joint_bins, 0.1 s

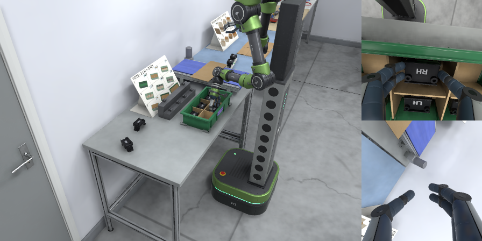R joints 55 1 123 18 -97 -87, 454 -484 1196, 83 30 -47, 22 61 76, 28, tips 0 -23 146, 12 22 146, -12 22 146. L joints -22 -34 115 -36 -97 -67, 223 230 923, -1 -1 -100, -1 100 -1, 65, tips 0 41 145, 12 -41 147, -12 -41 147. Torso joints 828. Base. Camera -434 1808 2032, 41 -70 -58, -87 -49 -1

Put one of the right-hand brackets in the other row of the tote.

128 128 128 128 128 128 57 128 128 128 128 128 128 128 128 128 128 128 127 128 128 128 104 128 134 129 128 124 129 128 124 129 128 128 128 128
